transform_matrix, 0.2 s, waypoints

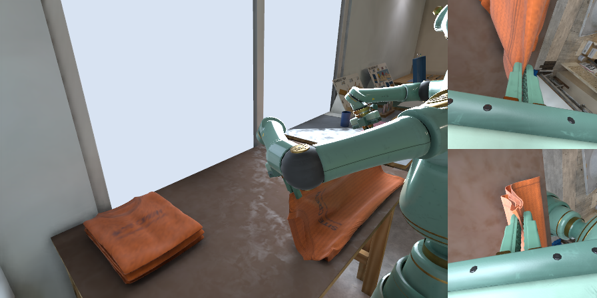R 362 -307 162, -48 0 -88, -88 0 48, 6. L 363 303 165, -48 -1 -88, -88 0 48, 4. Base. Camera -24 945 632, 68 -62 -39, -69 -73 -5
right matrix: 0.004 -0.876 -0.482 0.362 -1.000 -0.005 -0.001 -0.307 -0.002 0.482 -0.876 0.162; gripper: 0.006
left matrix: 0.006 -0.876 -0.483 0.363 -1.000 -0.003 -0.007 0.303 0.004 0.483 -0.876 0.165; gripper: 0.004
base: 0.000 0.000 0.000

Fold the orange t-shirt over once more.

right matrix: 0.005 -0.875 -0.485 0.379 -1.000 -0.004 -0.004 -0.307 0.002 0.485 -0.875 0.147; gripper: 0.005
left matrix: 0.007 -0.873 -0.488 0.378 -1.000 -0.005 -0.006 0.305 0.003 0.488 -0.873 0.150; gripper: 0.000
base: 0.000 0.000 -0.001
